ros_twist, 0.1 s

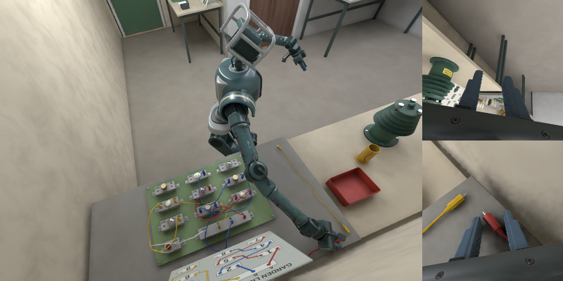R 559 -666 15, 76 1 -65, 1 -100 0, 32. L 448 376 201, 63 -7 -77, 10 99 0, 30. Base. Camera 116 -897 1005, -19 57 -80, 98 20 -9

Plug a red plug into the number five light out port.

right_twist: {linear: {x: 0.000, y: 0.000, z: 0.000}, angular: {x: 0.00, y: 0.00, z: 0.00}}
right_gripper: {position: 0.033}
left_twist: {linear: {x: 0.000, y: 0.000, z: 0.000}, angular: {x: 0.00, y: 0.00, z: 0.00}}
left_gripper: {position: 0.030}
cmd_vel: {linear: {x: 0.000, y: 0.000}, angular: {z: 0.00}}
